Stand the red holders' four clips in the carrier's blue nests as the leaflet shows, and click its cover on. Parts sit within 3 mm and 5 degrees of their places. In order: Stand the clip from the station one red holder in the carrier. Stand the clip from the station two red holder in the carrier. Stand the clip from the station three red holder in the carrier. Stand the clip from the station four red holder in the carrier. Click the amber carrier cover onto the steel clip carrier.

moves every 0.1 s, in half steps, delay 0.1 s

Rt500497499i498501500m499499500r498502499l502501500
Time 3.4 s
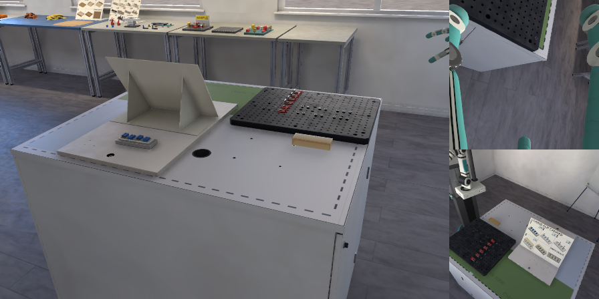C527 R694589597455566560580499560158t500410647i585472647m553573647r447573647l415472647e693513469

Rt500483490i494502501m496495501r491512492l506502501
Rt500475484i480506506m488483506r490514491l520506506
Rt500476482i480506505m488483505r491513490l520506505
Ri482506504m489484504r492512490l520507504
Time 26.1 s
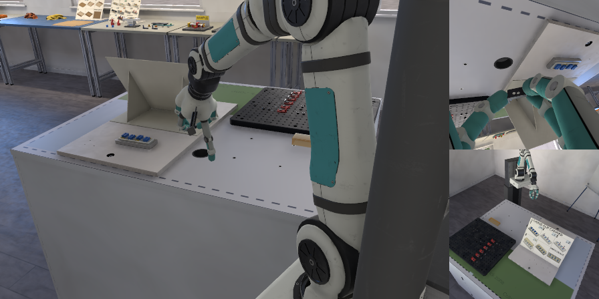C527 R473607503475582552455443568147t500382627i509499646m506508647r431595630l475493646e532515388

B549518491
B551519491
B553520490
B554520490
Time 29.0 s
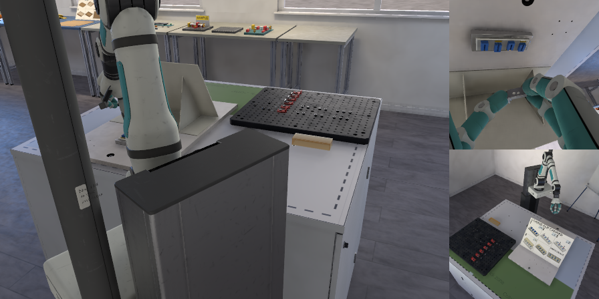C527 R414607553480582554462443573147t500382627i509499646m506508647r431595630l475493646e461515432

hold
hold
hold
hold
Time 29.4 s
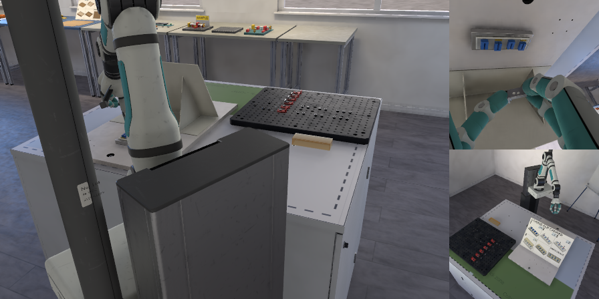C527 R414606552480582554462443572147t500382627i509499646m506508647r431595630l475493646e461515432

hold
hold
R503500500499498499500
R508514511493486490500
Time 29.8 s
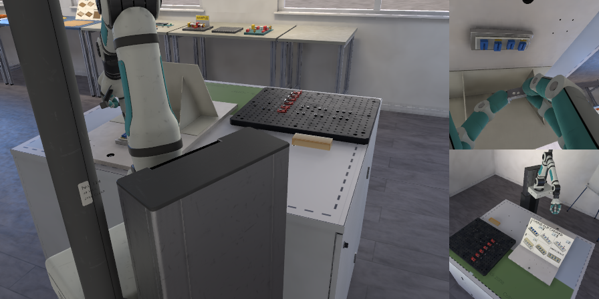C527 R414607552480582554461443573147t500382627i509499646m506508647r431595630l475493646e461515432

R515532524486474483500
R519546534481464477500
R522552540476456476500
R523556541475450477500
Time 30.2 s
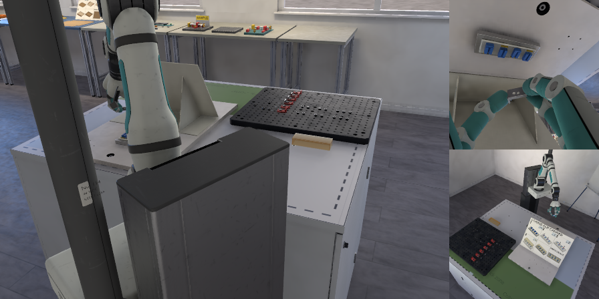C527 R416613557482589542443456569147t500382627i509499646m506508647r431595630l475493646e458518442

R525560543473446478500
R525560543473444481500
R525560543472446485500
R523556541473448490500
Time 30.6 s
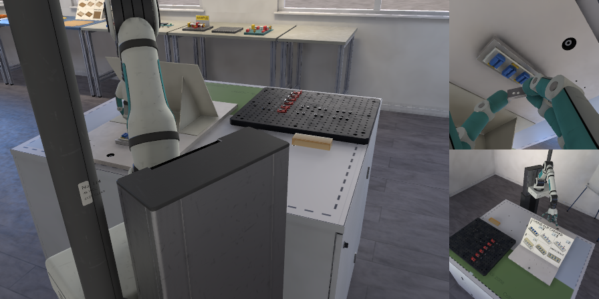C527 R421627566486598516414480546147t500382627i509499646m506508647r431595630l475493646e455529463

R522554540475450494500
R518544533479458495500
R514534523484468498500
R507516510492482500500
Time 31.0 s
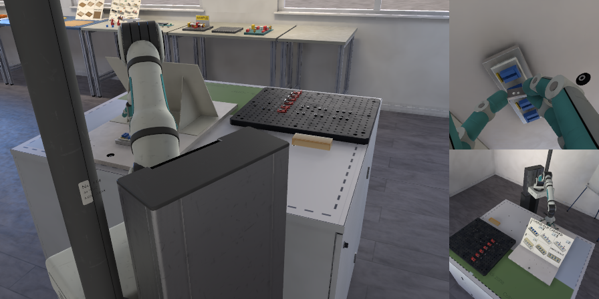C527 R426639574490599492401491514147t500382627i509499646m506508647r431595630l475493646e453549483

R503504500
hold
R500498497
R500500500
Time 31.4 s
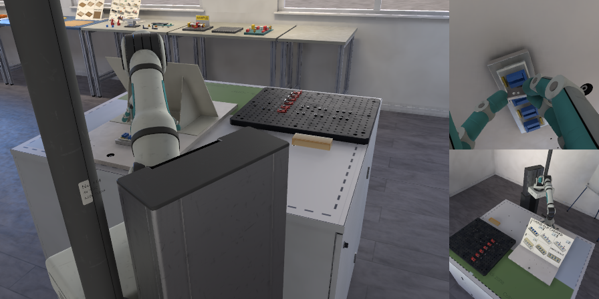C527 R427641575491599487401492506147t500382627i509499646m506508647r431595630l475493646e453554486

R500508500
R500516500501498501500
R500516500
R500510500
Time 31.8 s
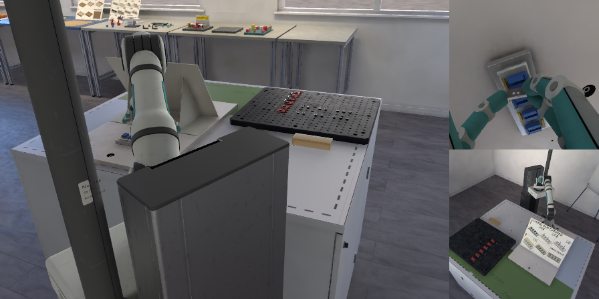C527 R427643576491599487401491506147t500382627i509499646m506508647r431595630l475493646e453555487

R501506499
R500504497
R500504497
R500504497
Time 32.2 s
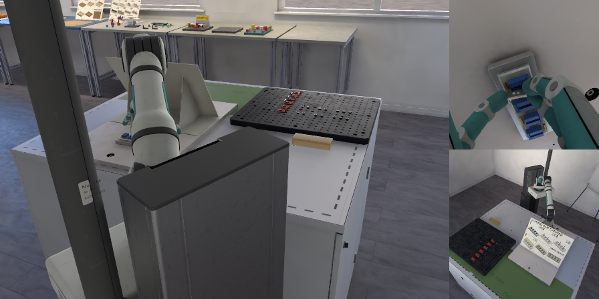C527 R427645576490599488401491506147t500382627i509499646m506508647r431595630l475493646e453556487

hold
R501500499
Ri501497501m500500499l502500500
Ri502495502m500501498l503499500
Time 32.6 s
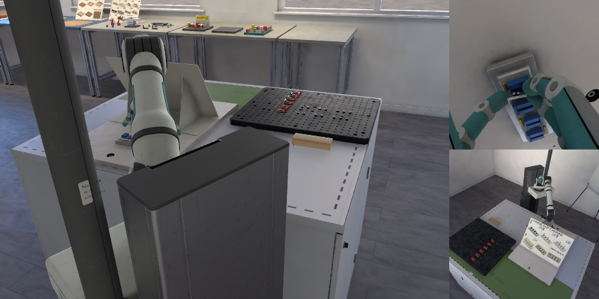C527 R426646576490599488401491506147t500382627i509499646m506508647r431595630l475493646e453556488

Ri507495500m502503499l497498500
Ri508498500m503504500l494497499
Ri509500500m503503501l491498499
Ri503501500m501501501l496499500
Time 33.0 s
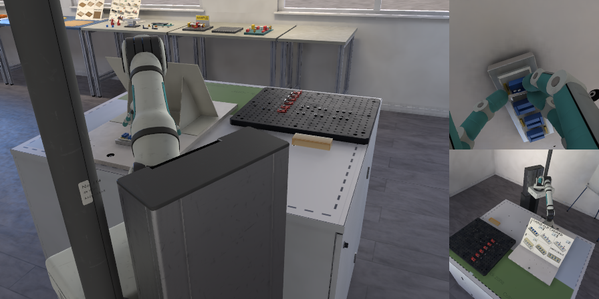C527 R427646576490599488401491506149t500382627i513495646m507510646r431595630l474491646e453556488

Ri499501500
Ri496500500l502501501
hold
hold
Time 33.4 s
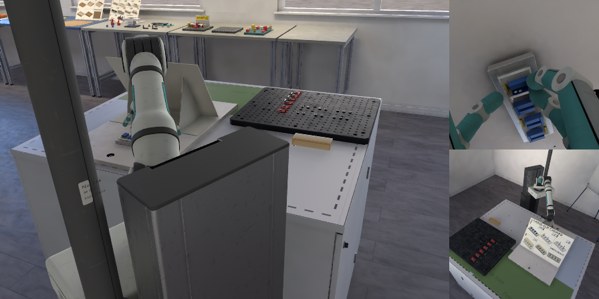C527 R427646576490599488401491506150t500382627i516496646m508511647r431595630l470490646e453556488

hold
hold
R499494496
R499492493
R500488494
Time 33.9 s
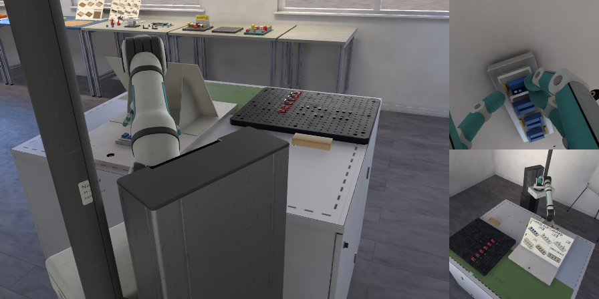C527 R426646576490599488401491506150t500382627i514496646m508511647r431595630l471491647e453556488

R500480497
R500468497
R501456496501502501500
R509444489507506499500
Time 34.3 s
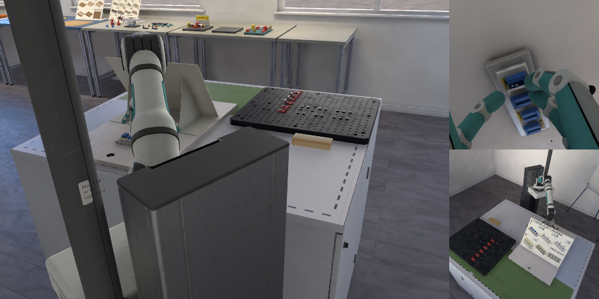C527 R426642575490599488401491506150t500382627i514496646m508511647r431595630l471491647e453554486

R517436480516512499500
R524432471524518499500
R529432464528522498500
R530434462530524499500
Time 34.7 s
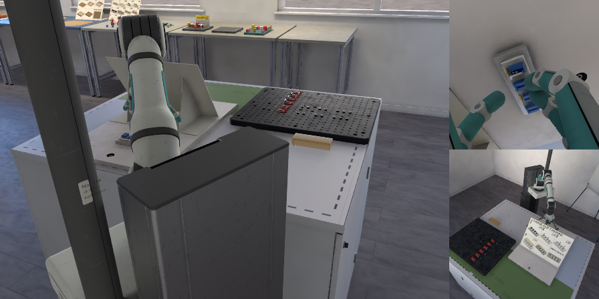C527 R429629572490600500401490513150t500382627i514496646m508511647r431595630l471491647e456540476

R532438464531526500500
R532440464531524503500
R530442465530522505500
R529448469527520505500
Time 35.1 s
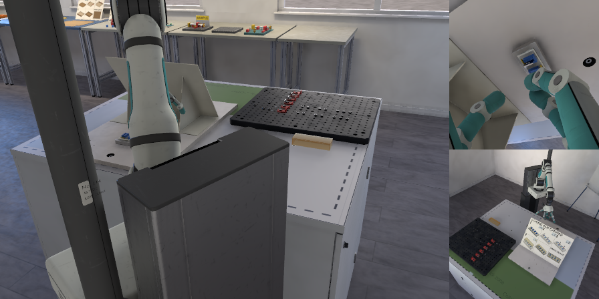C527 R436616565491596525405484529150t500382627i514496646m508511647r431595630l471491647e460523455

R523456475523518503500
R513474485513510502500
hold
hold
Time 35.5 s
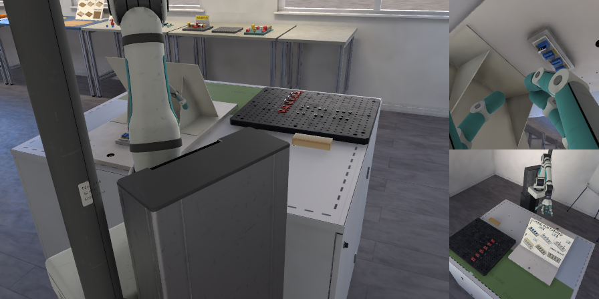C527 R441607560493591541410476537150t500382627i514496646m508511647r431595630l471491647e463517440

R503500500500500500500
R501498499
hold
B495499501
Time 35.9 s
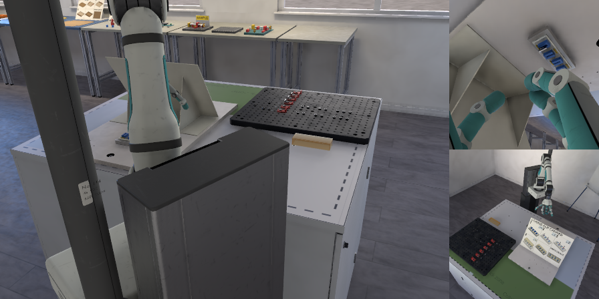C527 R441607561493591541410476537150t500382627i514496646m508511647r431595630l471491647e463517440

B487496503
B478493506
B469490509
B461487511
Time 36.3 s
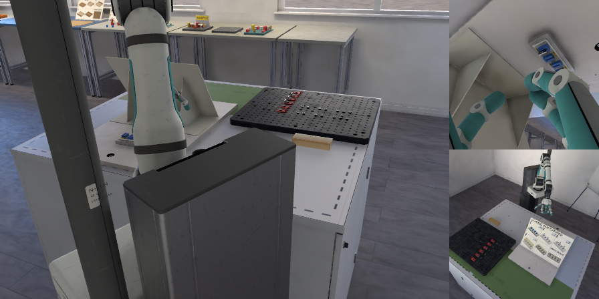C527 R443607558493591541410476536150t500382627i514496646m508511647r431595630l471491647e468517437

B454485512
B448483513
B443482515
B440480517
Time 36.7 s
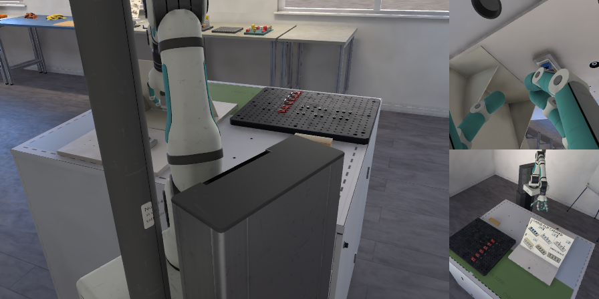C527 R456607546491591541408476533150t500382627i514496646m508511647r431595630l471491647e484517426

B437479517
B435479517
B435479518
B437479518
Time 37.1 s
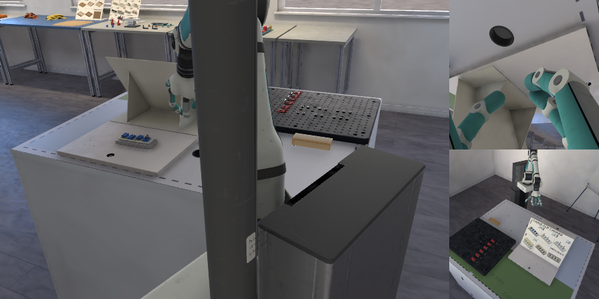C527 R473607530489591540407476528150t500382627i514496646m508511647r431595630l471491647e508517412

B440480516
B444481515
B448483514
B454485513
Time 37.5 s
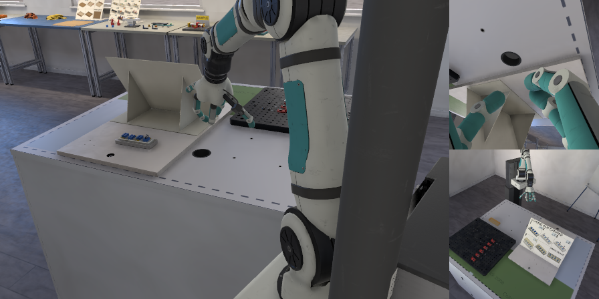C527 R491607515487591540406476523150t500382627i514496646m508511647r431595630l471491647e531517399

B462488510
B470490508
B478493506
B487496504
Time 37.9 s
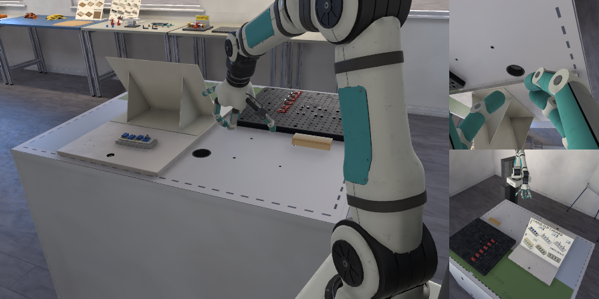C527 R503606506485591540405476520150t500382627i514496646m508511647r431595630l471491647e547517392

B495498502
R497500500 B496495501
B492489503
B487481506
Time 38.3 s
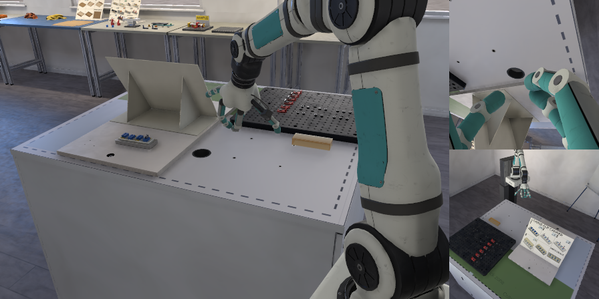C527 R505607504485591539405476519150t500382627i514496646m508511647r431595630l471491647e551517390

B482474508
B478467510
B474462511
B472458512
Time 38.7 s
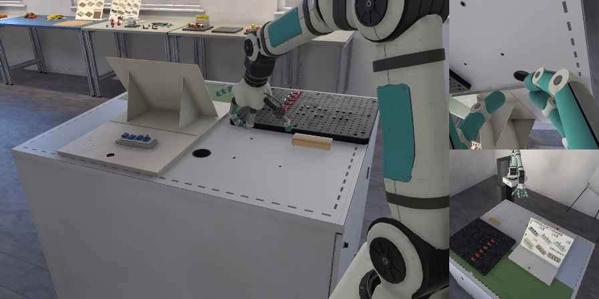C527 R515607507484591539404476517150t500382627i514496646m508511647r431595630l471491647e563517393

B470456514
B468453515
B467452514
B468452514
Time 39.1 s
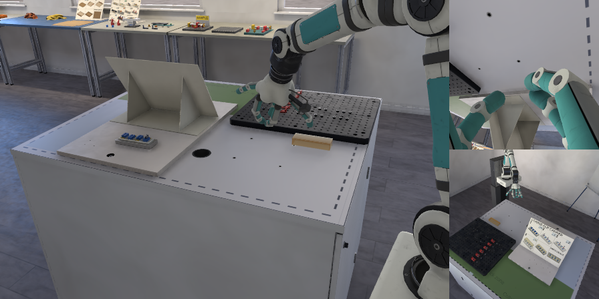C527 R531607511483591538404476513150t500382627i514496646m508511647r431595630l471491647e583517400

B469454514
B471457514
B473461512
B476465510
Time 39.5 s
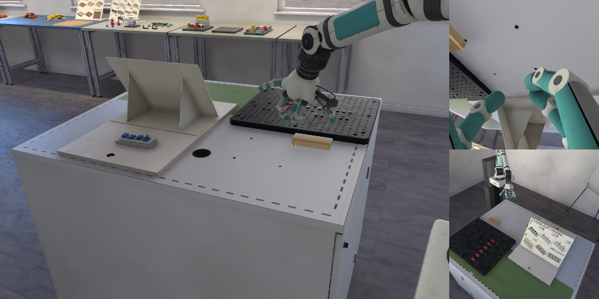C527 R548607517481591537403476509150t500382627i514496646m508511647r431595630l471491647e604517408

B480471509
B485478507
B489485505
B494492503
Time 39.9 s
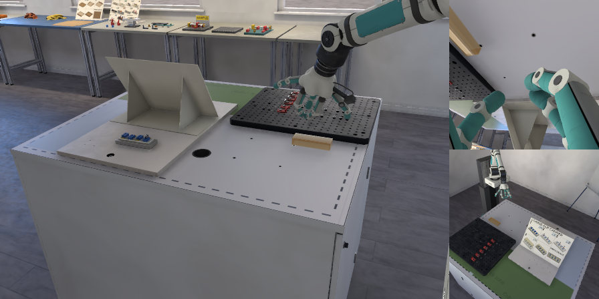C527 R559607521480591537403476506150t500382627i514496646m508511647r431595630l471491647e618517414

B498496501
B500496501
B500492502
B499487503
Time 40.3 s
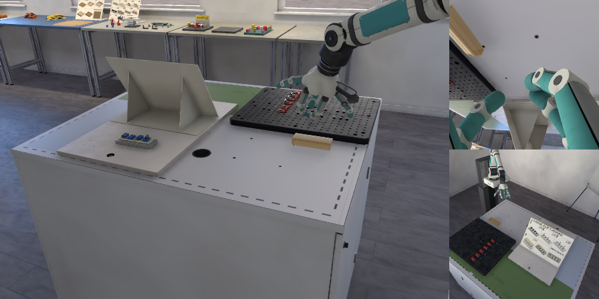C527 R560607522480591537403476505150t500382627i514496646m508511647r431595630l471491647e621517415

B498482504
B498477505
B498473507
B497469508
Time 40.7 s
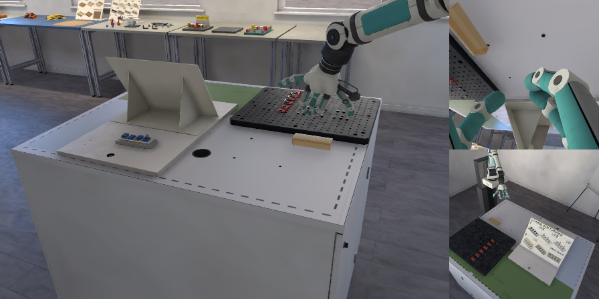C527 R563607527479591537403476504150t500382627i514496646m508511647r431595630l471491647e625517421

B497465509
B496461510
B496457510
B496453511
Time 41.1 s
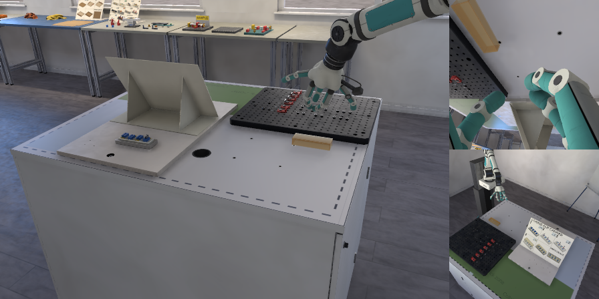C527 R567607537479591536403476502150t500382627i514496646m508511647r431595630l471491647e632517433

B496450512
B496447513
B496444514
B495442515
